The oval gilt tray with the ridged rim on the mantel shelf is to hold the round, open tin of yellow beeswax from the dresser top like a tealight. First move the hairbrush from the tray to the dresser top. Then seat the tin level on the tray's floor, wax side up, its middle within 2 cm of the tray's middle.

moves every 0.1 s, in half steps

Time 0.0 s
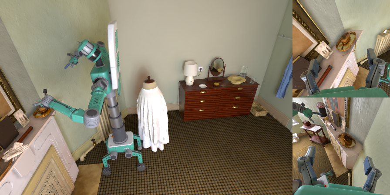C530 R283631656464545419417525551116e347606772 L286652518434541563573516567116e400654461

R503498503 L503496503500500500469
L494500510498502499500
L481504523495506496500
L462510542488512493500
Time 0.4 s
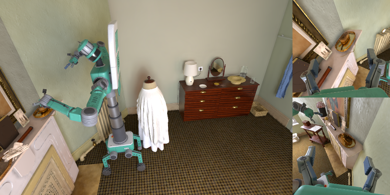C530 R283631655464546419418525551116e347606772 L283653521437543564575516564112e397650461

L445516559485516490500
L435520568483520486500
L430520571482520485500
L428520573482522487500
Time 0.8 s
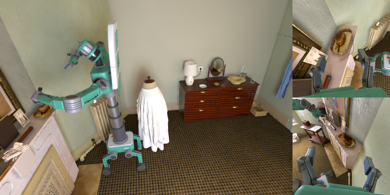C530 R283631656464546419418525551116e347606772 L271657533449556566584515552085e376625464

L430520574482522487500
L431520573482522487500e372448565
L430520574480522486500e373464574
L430522574482522485500
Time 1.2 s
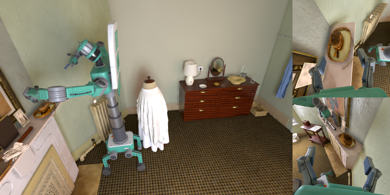C530 R283631656464546419418525551116e347606772 L253663550469570564594511533085e349612477

L431522573480522486500
L435524571480522486500
L440526565480524486500
L446530562482522487500
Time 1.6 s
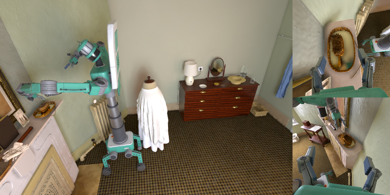C530 R283631656464546419418525551116e347606772 L239669564488581557599503515085e326610498

L450536557485516490500
L458550553492510494500e433548582
L469566547e451554558
L483568533e466548537
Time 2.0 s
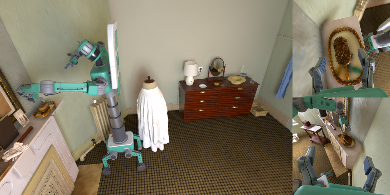C530 R283631657464545419418525551116e348606772 L231682576496585553600499508085e312618515

L495552519e480534520
L502532507e489524509
hold
hold
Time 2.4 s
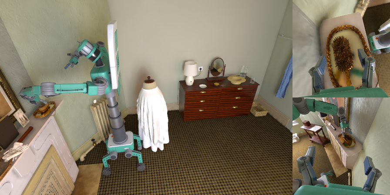C530 R283631656464545419418525551116e348606772 L230688578496584553600500509085e310622517

hold
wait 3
L505494497
L507494495
hold
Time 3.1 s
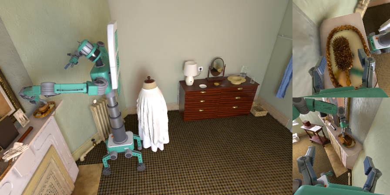C530 R283631656464545419418525551116e348606772 L230687577495584553600500509085e310622517

hold
hold
L503518500497500500495
L504538501497502500500
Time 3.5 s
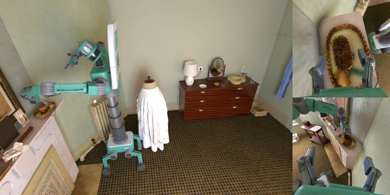C530 R283631656464545419418525551116e348606772 L230690577495585552600500509085e310622517

L505554507500502500500
L502554510
L502544510
L502528507
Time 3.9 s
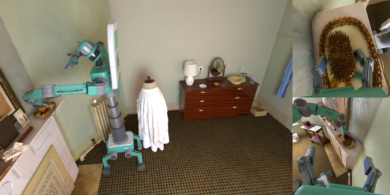C530 R283631656464546419418525551116e348606772 L230700579496585553600500508080e308628519

L503512503
hold
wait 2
L504496498500500500460
L504496498500500500460
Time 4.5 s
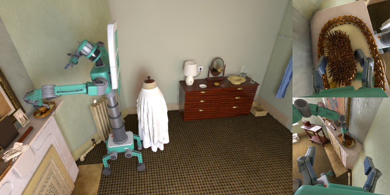C530 R283631656464545419418525551116e348606772 L230702580496585553600500508080e308629519

L504498498500500500460
hold
L503498500500500500460
L503496500500500500490
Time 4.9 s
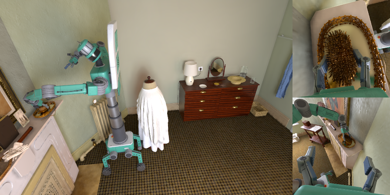C530 R283631656464545419418525551116e348606772 L231702580496585553600500508064e308629519

L501486498500500500490
L503466497500500500490e499496502
L509438495
L519416493502498501500
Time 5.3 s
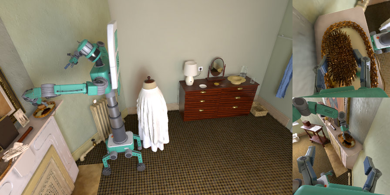C530 R283631656464546419418525551116e348606772 L231696580496585552600500508064e309626518

L530412489500488500500
L538428485500474500500
L545444483500466500500
L551452483502464501500e551436462
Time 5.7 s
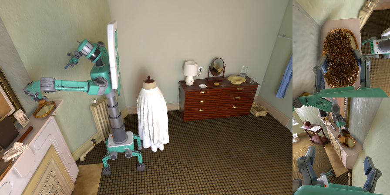C530 R283631656464545419417525551116e348606772 L239680577485585551596500527064e317610511

L548456483500468500500e546446470
L538466485501474498500e535456483
L525478489501484498500e521474494
hold
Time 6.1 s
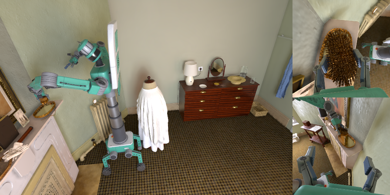C530 R283631656464545419417525551116e348606772 L245674575477585548591500542064e326600506

L504496498
hold
hold
R504496498 B500502499
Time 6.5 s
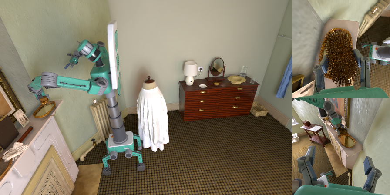C530 R283631656464545419418525551116e348606772 L246674575478585548591500542064e326600506

B498508498
B495516495
B492525492
B490534489
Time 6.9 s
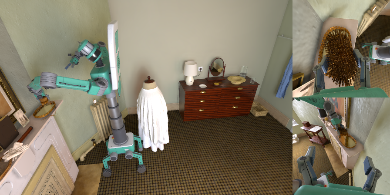C530 R286631653462545419418525552116e351605767 L248674572479585548591500541064e327600500

B488542487
B486549485
B484555483
B482559482
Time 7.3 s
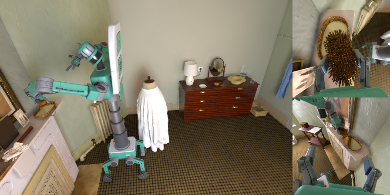C530 R296631634459546421421525556116e364604748 L253674555481585550593500536064e330601483

B481563480
B481566479
B480568479
B480569479
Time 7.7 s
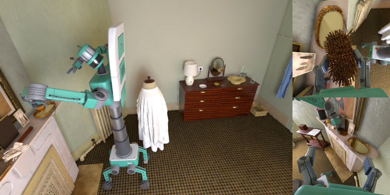C530 R307631613454545424424525560116e383605723 L260674537484585551595500531064e331600461

B480569478
B481568479
B481565480
B482561481
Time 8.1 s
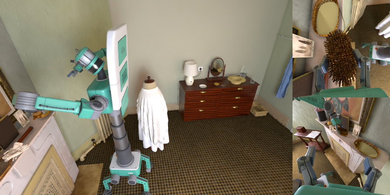C530 R317631590449546427428525565116e400606696 L265674517487585552597500525064e332600437

B484556482
B485551484
B487544487
B489536489
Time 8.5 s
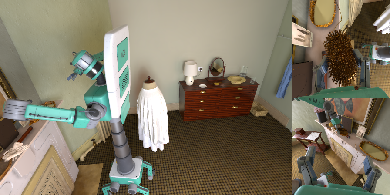C530 R322631574446546429431525568116e411606674 L268674504489585552598500521064e331600419

B492528491
B494520494
B497511497
B498503498
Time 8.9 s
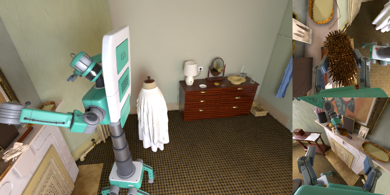C530 R325631567445546430432525569116e416607666 L269674497490584553598500519064e330600412

B496498498
B492496497
B487494496
B482492494
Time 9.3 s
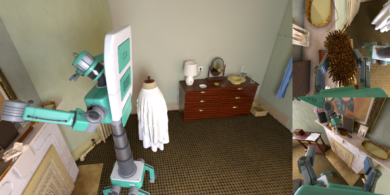C530 R328631570445545430433525570116e421607667 L272674501491585552598500518064e333600414

B477490491
B472488489
B468486488
B464484487
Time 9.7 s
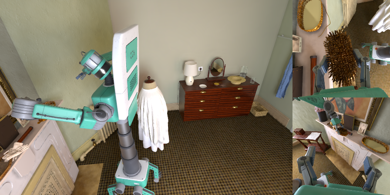C530 R344631576442546432435525572116e437606669 L285674508492585553599500515064e342600419

B460482485
B456480483
B452479482
B449478481
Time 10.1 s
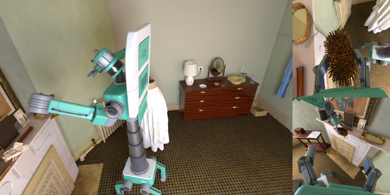C530 R368631585439546435439525575116e464606673 L306674521495585553600500510064e357600428

B445476480
B442475479
B439474478
B438473477
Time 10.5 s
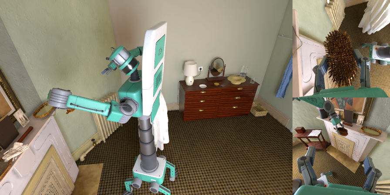C530 R399631595435545439444525579116e499606677 L333674534498585553600500504064e377600438

B435472476
B433471475
L504496498 B432471474
B431470474
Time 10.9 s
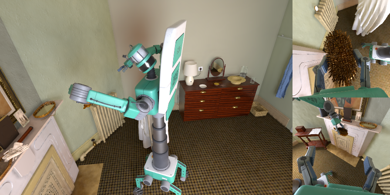C530 R431631603431545444449525582116e540606678 L361674547502585553600500497064e402600449

B430470474
B429470474
B429470473
B429469473
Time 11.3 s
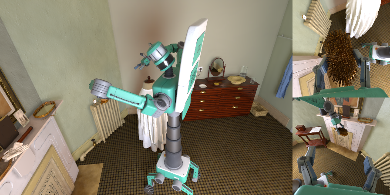C530 R469631610427545449456525586116e585606675 L395674559506585553599500489064e429600458

B430470474
B430470475
B431471475
B433471475
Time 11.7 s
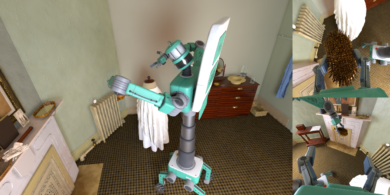C530 R513631613423545455463525589116e628606670 L435674569510585552598500481064e456600465

B434472475
B437472476
B440474477
B442475479
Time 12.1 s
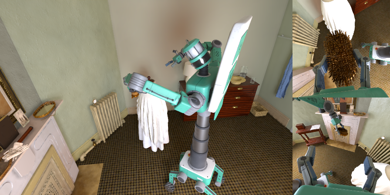C530 R544631614420545460469525592116e667606662 L463674575513585551597500475064e481600470

B445476480
B448477481
B452479482
B455480483
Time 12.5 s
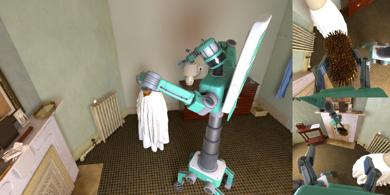C530 R573631612418545465474525593116e698606654 L490674578516585551595500470064e502600472

B459482484
B463484486
B467486488
B472488490
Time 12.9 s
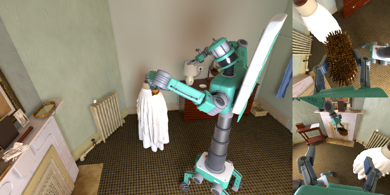C530 R594631610417545468478525594116e721606646 L510674579518585550594500466064e517600473

B477490491
B482491493
B486493495
B490496496
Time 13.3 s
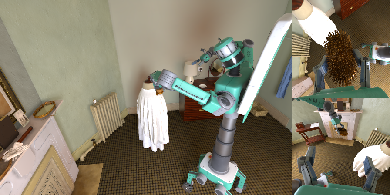C530 R604631609416545470480525595116e732606642 L520674580519585549593500464064e525600474

hold
B500498499
B503495498
B505490495
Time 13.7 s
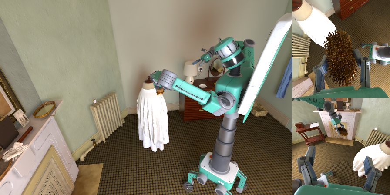C530 R606631609416546471481525595116e735606642 L521675581520585550593500463064e526600475

B508485492
B511480490
B513476488
B515472485
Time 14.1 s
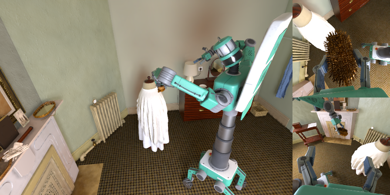C530 R612631620415546474484525596116e741607648 L526674595522585549592500460064e528600487

B518468483
B520464481
B522460478
B523456476
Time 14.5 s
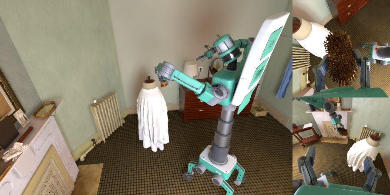C530 R623631640414546479489525596116e753607660 L535674620525585547589500454064e531600511

B525453475
B527449473
B529446471
B530443469
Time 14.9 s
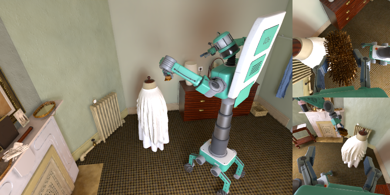C530 R640631667412546486497525597116e771607675 L551674653528585545585500447064e537600544

B531440468
B533438467
B534436467
B534435465
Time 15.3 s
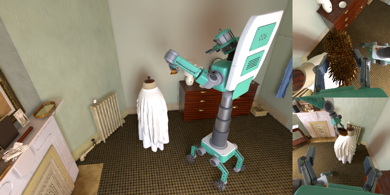C530 R663631697411546494507525597116e793607691 L573674692532585542579500439064e548600584

B534433464
B535433464
B536432464
B536431464
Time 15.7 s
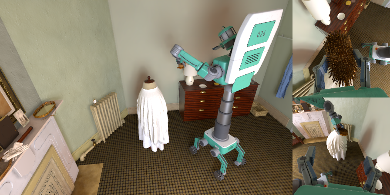C530 R691631726411546504517525595116e820607707 L602674731537585538573500431064e565600625

B536431464
B535432464
B535433464
B535433464
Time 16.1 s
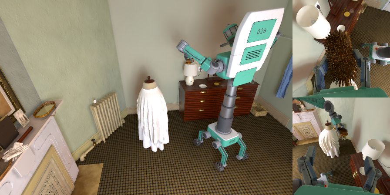C530 R723631752412546513527525593116e849606720 L634674767541585534565500424064e587600666

B534435465
B533437466
B532439468
B531441469
